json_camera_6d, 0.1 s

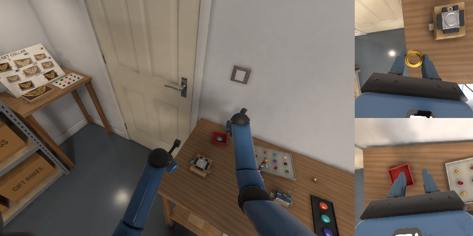R 310 77 918, 18 28 94, 93 25 -25, 43. L -24 218 789, 19 33 93, 70 62 -36, 42. Base. Camera 803, 0 -71 -70
{"right": {"position": [0.310, 0.077, 0.918], "rotation": [0.308, -0.926, 0.216, 0.934, 0.252, -0.251], "gripper": 0.043}, "left": {"position": [-0.024, 0.218, 0.789], "rotation": [0.691, -0.714, 0.117, 0.699, 0.617, -0.361], "gripper": 0.042}, "base": [0.000, 0.000, 0.000]}

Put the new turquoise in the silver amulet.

{"right": {"position": [0.356, 0.078, 0.887], "rotation": [0.359, -0.912, 0.198, 0.907, 0.292, -0.303], "gripper": 0.043}, "left": {"position": [-0.024, 0.218, 0.789], "rotation": [0.691, -0.713, 0.118, 0.699, 0.618, -0.360], "gripper": 0.032}, "base": [0.000, 0.000, 0.000]}
